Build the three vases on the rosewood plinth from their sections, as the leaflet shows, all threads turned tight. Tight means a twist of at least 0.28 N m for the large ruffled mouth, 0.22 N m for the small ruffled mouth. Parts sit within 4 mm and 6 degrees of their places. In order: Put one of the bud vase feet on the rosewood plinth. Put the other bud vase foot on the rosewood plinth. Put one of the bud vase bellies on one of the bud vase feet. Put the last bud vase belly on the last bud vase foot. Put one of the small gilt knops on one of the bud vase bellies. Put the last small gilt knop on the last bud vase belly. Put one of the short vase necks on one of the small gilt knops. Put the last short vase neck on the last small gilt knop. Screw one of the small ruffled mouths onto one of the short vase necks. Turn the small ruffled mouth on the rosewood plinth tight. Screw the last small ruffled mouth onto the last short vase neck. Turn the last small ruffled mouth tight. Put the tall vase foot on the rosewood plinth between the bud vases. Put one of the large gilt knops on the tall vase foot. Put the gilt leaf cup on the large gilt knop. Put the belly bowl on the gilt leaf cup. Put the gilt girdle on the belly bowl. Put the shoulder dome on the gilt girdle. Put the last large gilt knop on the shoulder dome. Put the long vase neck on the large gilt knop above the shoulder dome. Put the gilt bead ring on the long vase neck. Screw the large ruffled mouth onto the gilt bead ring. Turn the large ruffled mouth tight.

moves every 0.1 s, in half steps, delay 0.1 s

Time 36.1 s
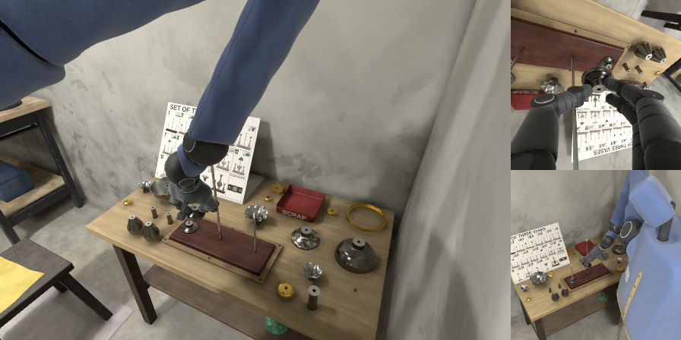C533 R456637415492585553404479520020t500483674i515523677m485529678e526472367

R603472483500522500500
R607474492500518500500
R607474503500514498500e487448456
R598476510500510498500e487458466
R585480517
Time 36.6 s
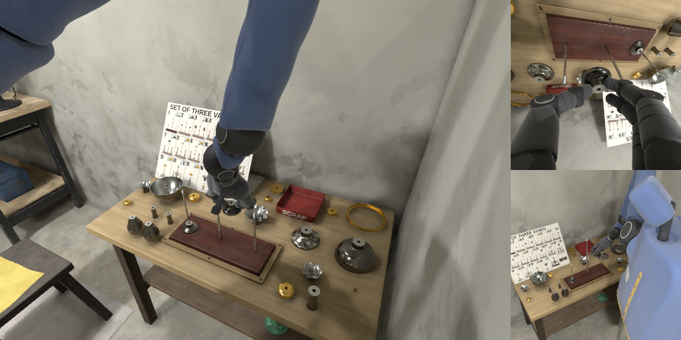C533 R484631413501585553409479536020t500483674i515523677m485529678e523455354

R567486517500502500500
R550488516
R531492512
R518494507
hold
